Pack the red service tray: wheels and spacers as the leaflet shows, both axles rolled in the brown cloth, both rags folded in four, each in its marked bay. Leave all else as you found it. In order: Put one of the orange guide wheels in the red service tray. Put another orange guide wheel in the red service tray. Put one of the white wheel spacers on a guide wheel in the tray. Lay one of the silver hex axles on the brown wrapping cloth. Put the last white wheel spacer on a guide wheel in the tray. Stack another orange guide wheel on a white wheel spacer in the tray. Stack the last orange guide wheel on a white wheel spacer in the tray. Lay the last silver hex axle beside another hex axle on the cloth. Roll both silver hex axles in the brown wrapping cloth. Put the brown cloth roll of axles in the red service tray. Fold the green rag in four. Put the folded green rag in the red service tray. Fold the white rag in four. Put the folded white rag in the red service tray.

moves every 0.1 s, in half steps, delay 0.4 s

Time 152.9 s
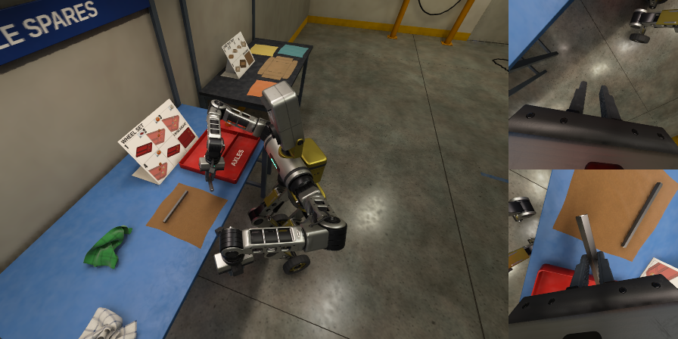C547 R445721432477597491408476468017e451671511 L487704319500600501593499535025e555657331

R500498500 B500500577
B500500577
R500498500 B500500575
B500500572
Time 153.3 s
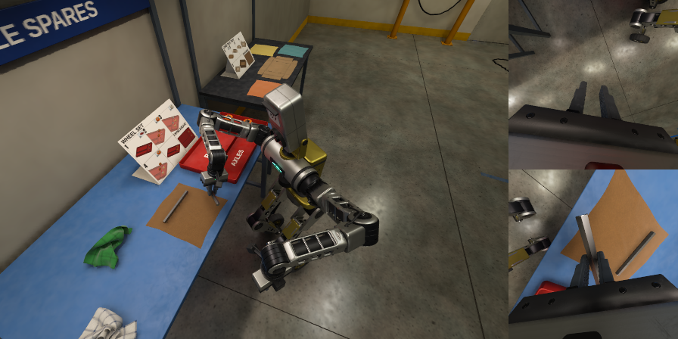C547 R451721410479597487417476450017e441671489 L517704308500600501584500554025e580657335

B500500567
B500500561
B500500552
B500500543
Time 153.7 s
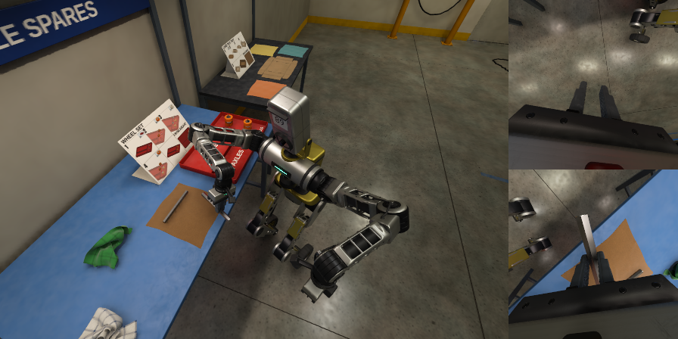C547 R463721388483597482431476432017e435671463 L551704305500600501569500572025e606657345

L497500500 B500500533
B500500523
R498498501 B500500512
R497498502 L497498500 B503500503
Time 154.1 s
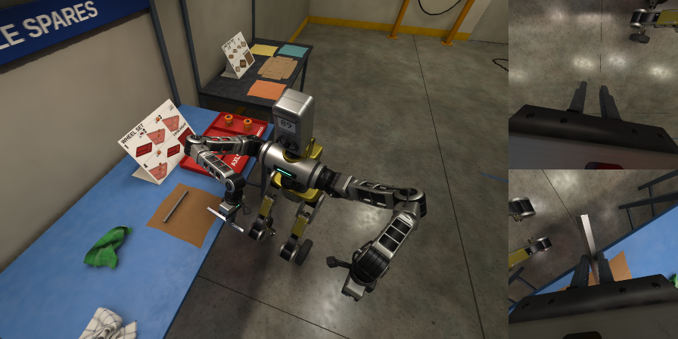C547 R476721374486597480444476421017e435671441 L577704307500600501555500583025e625657357

B511500499
B522500499
B533500500
B542500501
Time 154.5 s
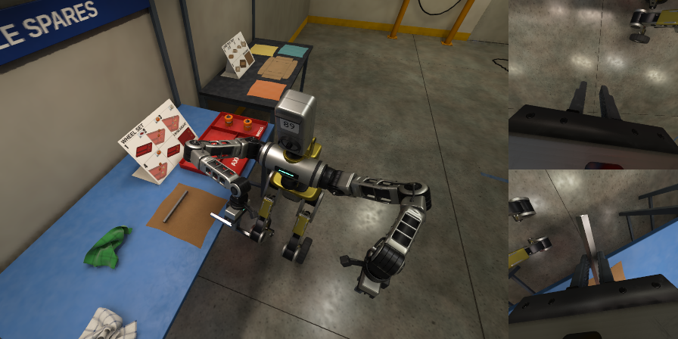C547 R480721370487597479449475418017e436671432 L585704309500600501550500587025e631657363

R500498500 B550500501
B557500500
B562500500
B565500500
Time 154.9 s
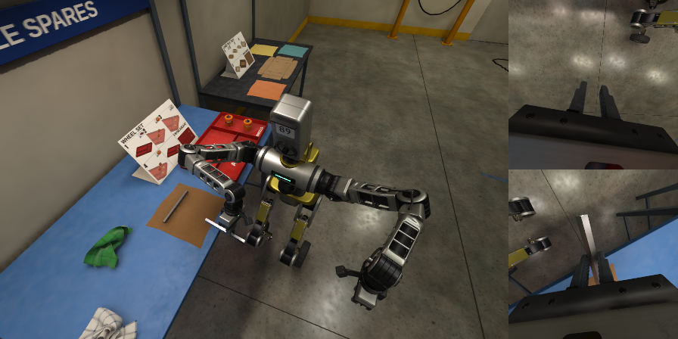C547 R474721361487597479449475418017e431671425 L579704299500600501550500586025e626657355

B566500500
B566500500
B563500500
B559500500
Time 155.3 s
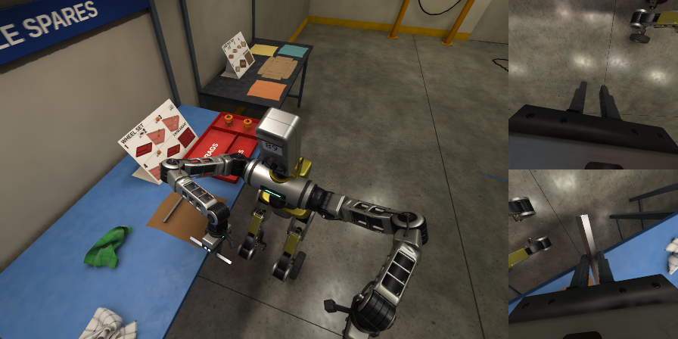C547 R461721339488597479449475418017e419671404 L566704277500600501550500586025e614657334

L501500502 B553500500
B546500500
B538500500
B528500500
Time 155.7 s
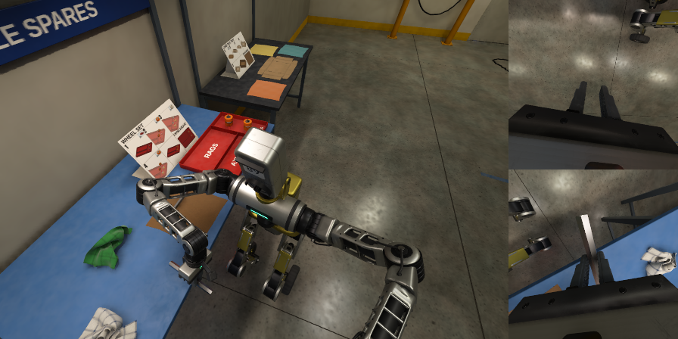C547 R447721314488597479449476418017e404671379 L551704252500600501550499586025e599657309

B517500500
hold
B501500496
B500500490
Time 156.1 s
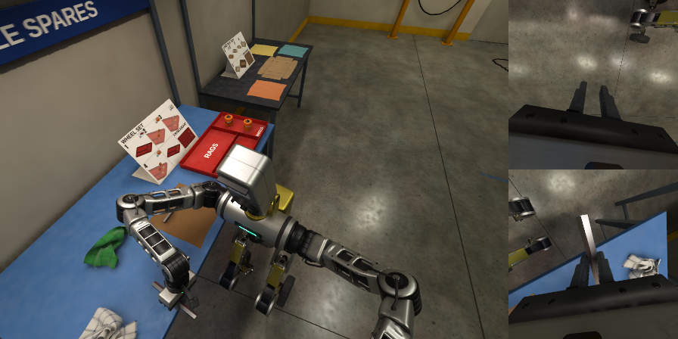C547 R437721297488597479449476418017e394671361 L541704236500600501550499586025e589657291

B500500482
B500500475
B500500468
R498498501 B501500461
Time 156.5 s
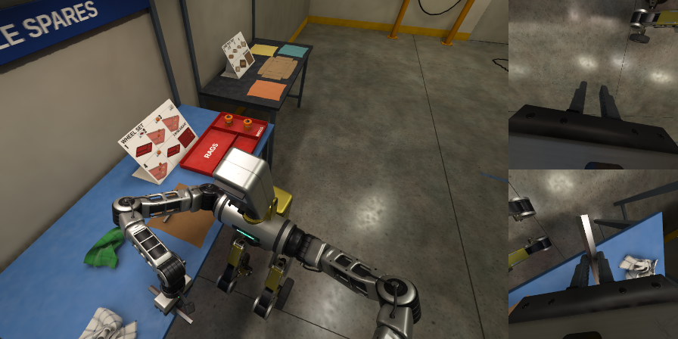C547 R435721296487597479448475418017e391671358 L539704233500600501551500586025e586657287

L497500500 B501500454
R498498501 B500500448
B500500443
B500500438
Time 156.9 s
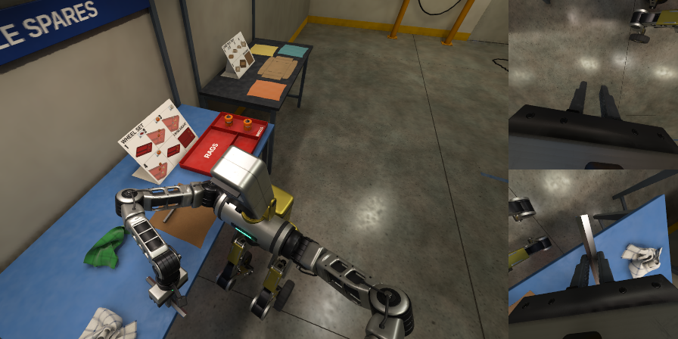C547 R429721302486597480441475423017e391671367 L527704231500600501558499581025e580657282

B500500433
B500500429
B500500426
L498500501 B500500423
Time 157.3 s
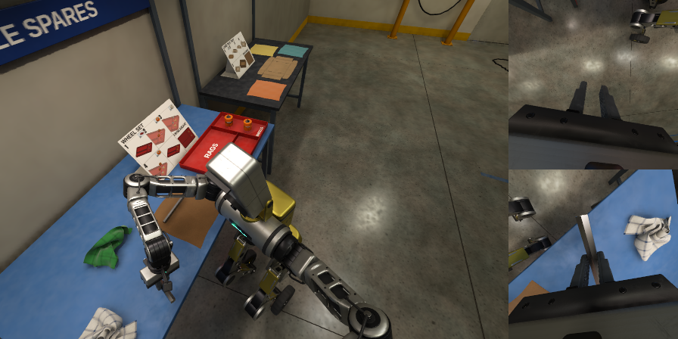C547 R418721316483597483430475433017e390671385 L503704229500600501571499571025e564657271

B500500420
B500500418
B500500417
R501498502 B500500417
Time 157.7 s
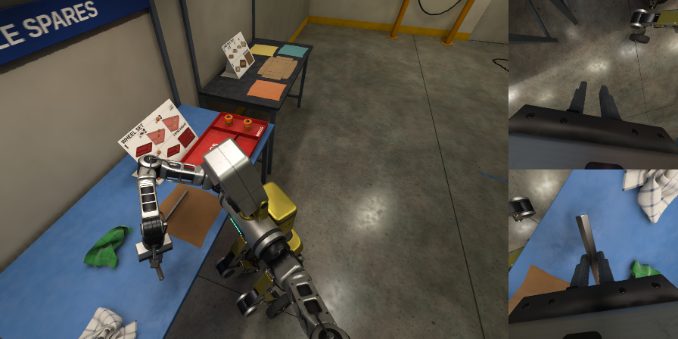C547 R407721337479597487417475450017e395671409 L471704234500600501584499554025e540657261

B500500418
B500500419
R500496500 B500500420
B500500422
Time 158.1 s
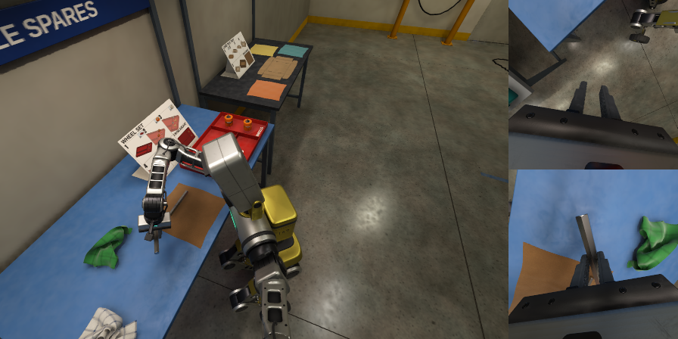C547 R400721363477597492407475473017e407671436 L436704247501600501595499531025e511657256

B500500425
B500500429
B500500433
B500500438
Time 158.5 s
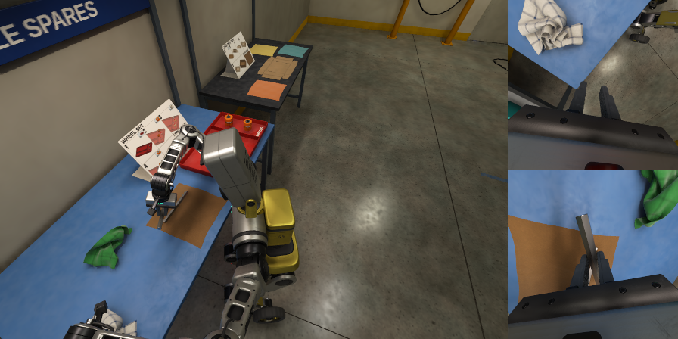C547 R400721389476597498403476497017e425671458 L407704268501600501600499507025e481657259

L502500499 B500500443
B500500449
L500500497 B500500455
B500500461
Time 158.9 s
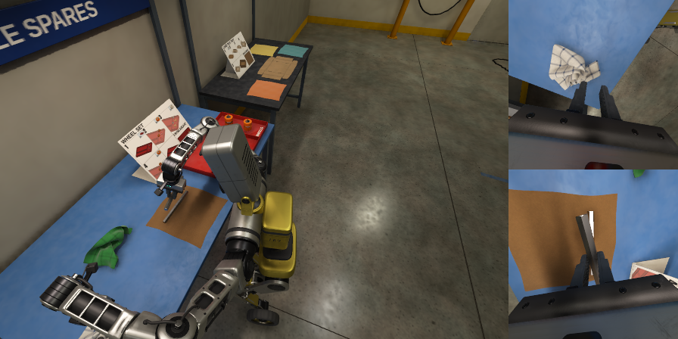C547 R406721411476597504405475517017e445671474 L386704292501600500599499485025e457657267

R500498497 B500500468
L502500499 B500500475
B500500483
R499498498 L500500497 B500500490
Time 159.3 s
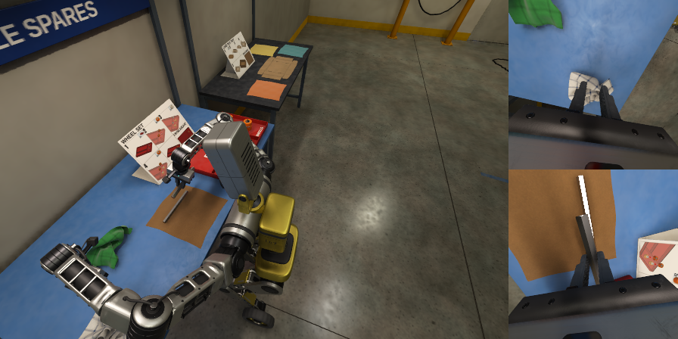C547 R412721426477597507408475532017e462671482 L375704310501600500596499470025e440657276

hold
hold
hold
hold
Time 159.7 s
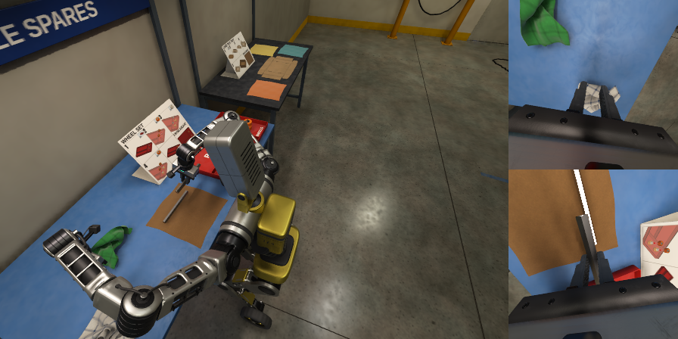C547 R416721432477597509411475538017e471671485 L371704319501600500593499464025e432657281

R495506486502500503500
R488516469504500505500
R482526453505498509500
R479532446506498511500
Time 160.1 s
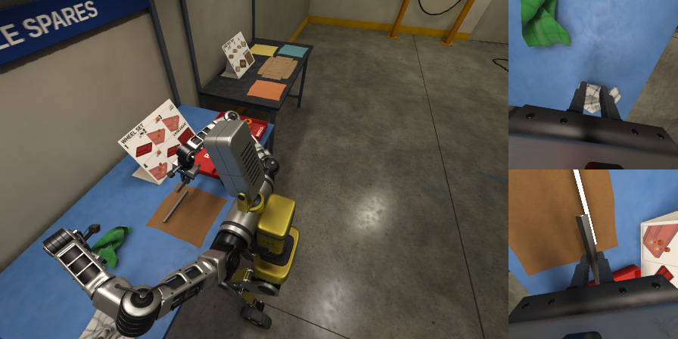C547 R416721432477597509411475538017e471671485 L371704319501600500593499464025e432657282

R478534441507498512500
R476532440505498514500
R476534440504498512500
R476534443506498511500
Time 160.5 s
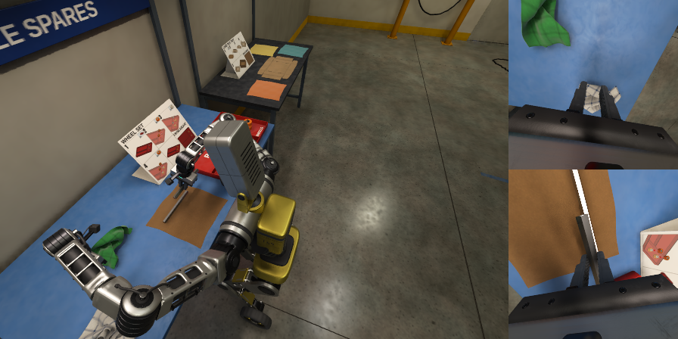C547 R413726425472595511412470537017e466672482 L371704319501600500593500464025e432657282

R477542457505498509500
R481548472503498508500
R486542488
R492532499501500502500
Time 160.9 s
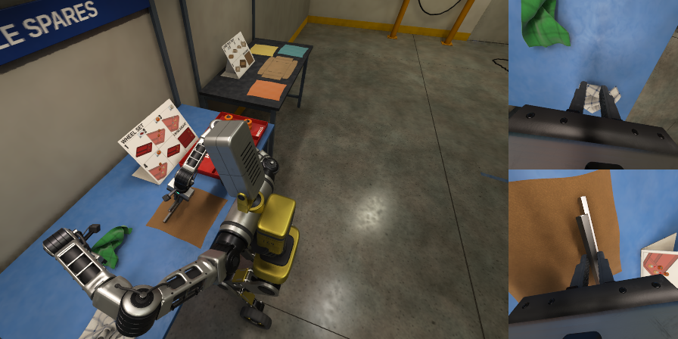C547 R408734411464592514415461534017e457673471 L371704319501600500593500464025e432657282

R497516502
hold
hold
hold
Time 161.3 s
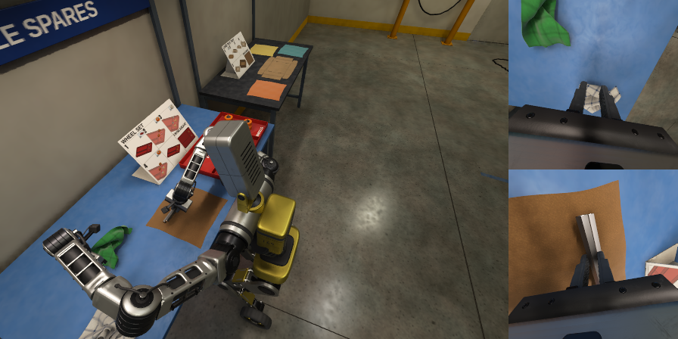C547 R404744406460590516416457533017e451678464 L371704319501600500593499464025e432657282

hold
R500500500
R500506500
R502510499
R502510499
R501508502
R501508502
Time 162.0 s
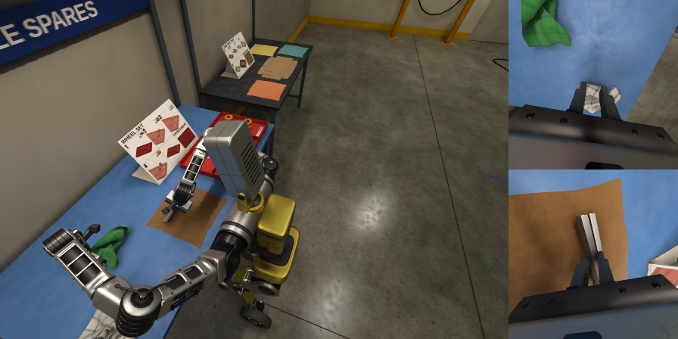C547 R403745406459590516416456533017e450679464 L371704319501600500593500464025e432657282

R500508500
R502510499
R502508499
R500498500500500500500
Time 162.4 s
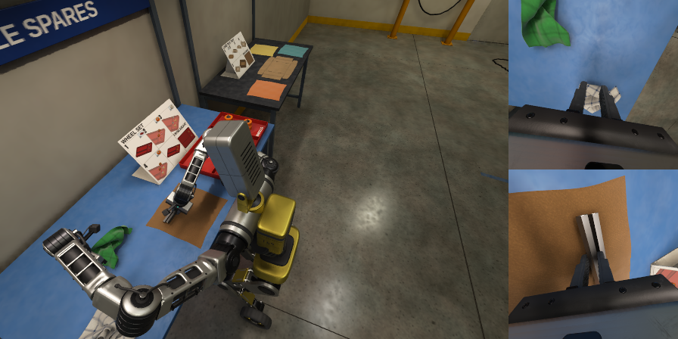C547 R404748406459590516416456533017e450681463 L371704319501600500593499464025e432657282

R500498500499500498500
hold
hold
hold
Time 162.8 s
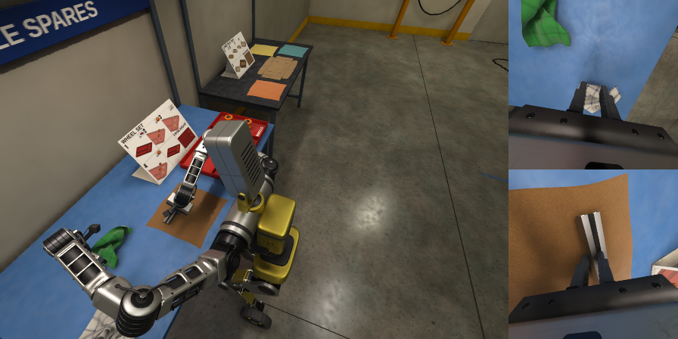C547 R404749406459590517417455532017e449681463 L371704319501600500593500464025e432657282

hold
R500500500500500500510
R500500500497500500508
hold
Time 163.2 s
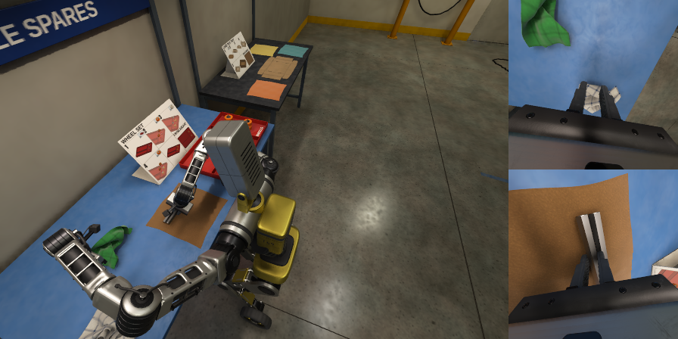C547 R404749406459590516416456532017e449681463 L371704319501600500593499464025e432657282

R502502499500500500500
hold
hold
hold
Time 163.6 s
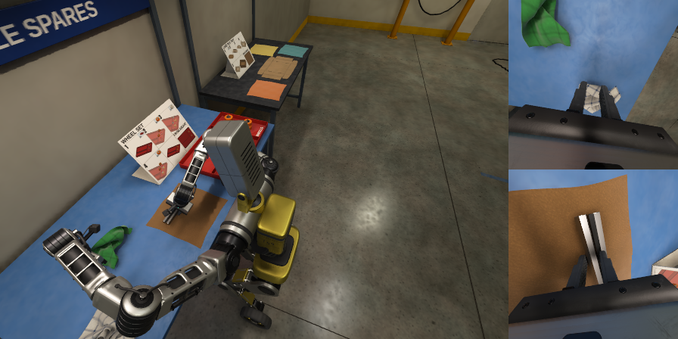C547 R403749406459590516416457533025e450681463 L371704319501600500593500464025e432657282

R508484497
R516468495
R518458494
R517462492
R509476495
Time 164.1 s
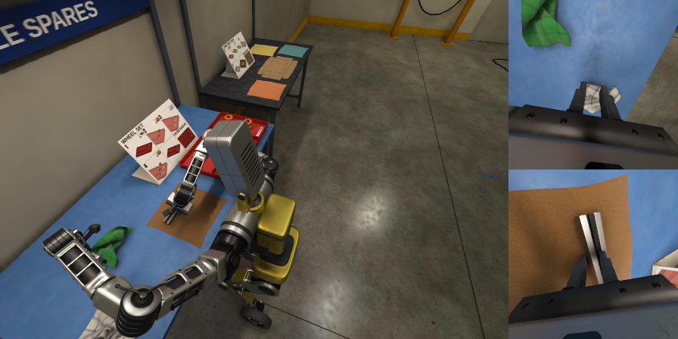C547 R404749406459590516416456533024e450681463 L371704319501600500593500464025e432657282

hold
hold
R500500500
R501500502500500500506 L500500503500500500506
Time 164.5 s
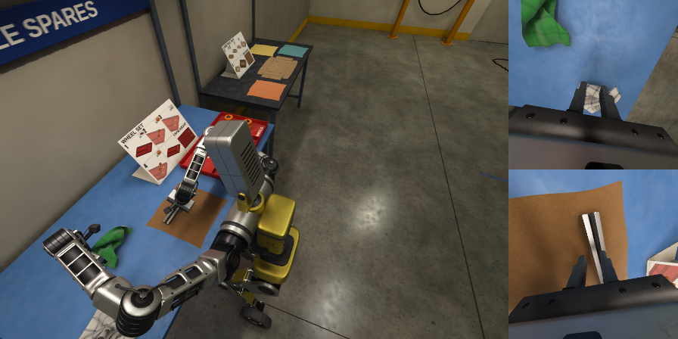C547 R407741405459590516416456533025e451677464 L371704319501600500593500464025e432657282

R499498511499500496500 L502506519
R494496522497500492500 L503514540
R491496535494500489500 L504520565
R490494543493500485500 L505524579
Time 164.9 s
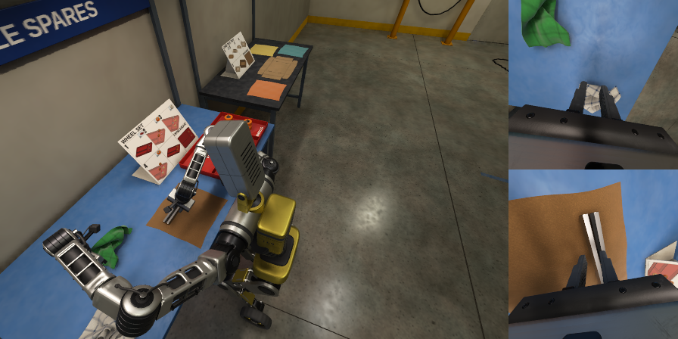C547 R408740405459590516416456533025e451676464 L371704319501600500593500464026e432657282

R491492547494500482500 L506528584
R491492547495500484500 L506528584
R491492547493500485500 L506528584e470498543
R491492547493500485500 L507528585e461516538
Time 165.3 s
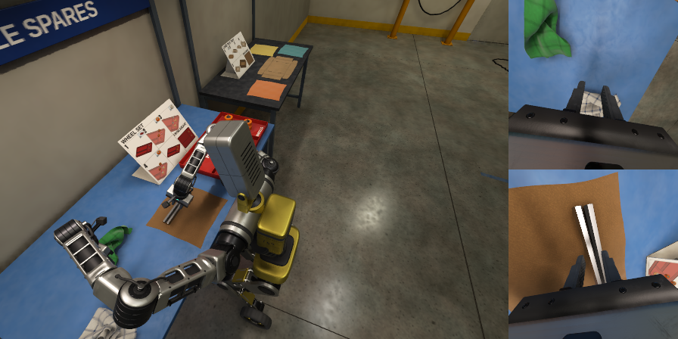C547 R406739411466593513414463534031e453677468 L372707330501600500593499464031e430655286

R490492546495500484500 L506528584e459524539
R490492546495500484500 L506528584501500502500e461524545
R491492547493500485500 L506528584e467514553
R493492546493500485500 L506528584e472508559
